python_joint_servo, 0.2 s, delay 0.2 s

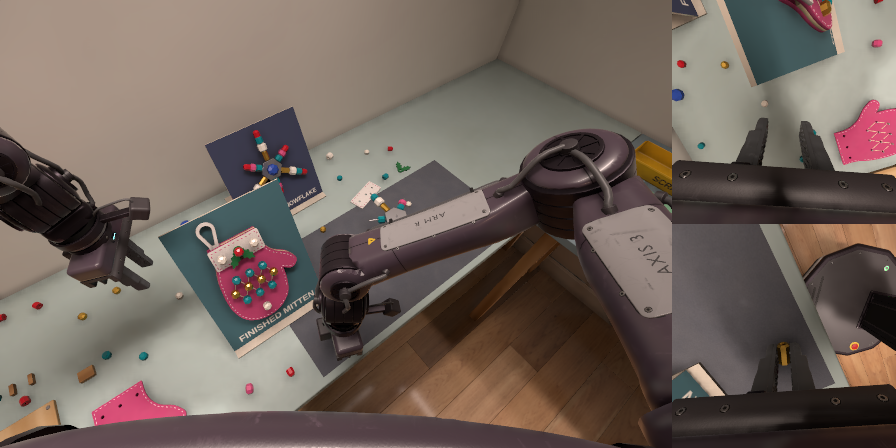R joints 81 7 -123 99 -57 -14 75, 329 -1 814, 0 0 -100, -96 -27 0, 12. L joints 113 83 -120 119 -76 3 -132, 380 345 995, 3 -13 -99, -97 -22 0, 34. Torso joints 807. Base. Head 2 54. Camera 128 6 1508, 58 1 -81, 3 -100 0
right.servo_j([1.418, 0.118, -2.150, 1.731, -0.994, -0.244, 1.311])
right.gripper.move(0.012)
left.servo_j([1.966, 1.457, -2.094, 2.082, -1.334, 0.056, -2.303])
left.gripper.move(0.034)
torso.move(0.807)
base.move(0.000, 0.000, 0.000)
head.move(0.028, 0.949)

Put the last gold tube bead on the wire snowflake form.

right.servo_j([1.417, 0.118, -2.151, 1.727, -0.994, -0.241, 1.308])
right.gripper.move(0.000)
left.servo_j([1.779, 1.553, -2.189, 2.341, -1.118, -0.188, -2.148])
